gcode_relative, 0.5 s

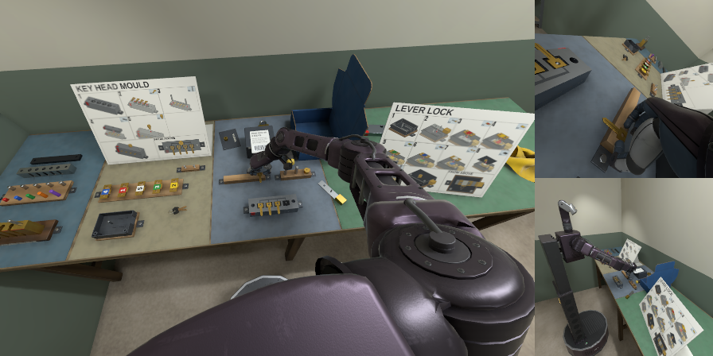R 525 -155 19, 0 0 -100, 26 97 0, 12, tips 14 21 90, 14 56 91, 6 36 62, -8 33 55, -18 33 50. Base. Head -21 58. Camera 115 -28 677, 49 -19 -85, -36 -93 0

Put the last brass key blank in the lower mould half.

G91 G1 X0.0 Y0.0 Z0.0 A0.0 B0.0 C0.0 S3.6
M100 (thumb) 0.8 4.8 0.0
M100 (index) 0.6 -8.3 0.2
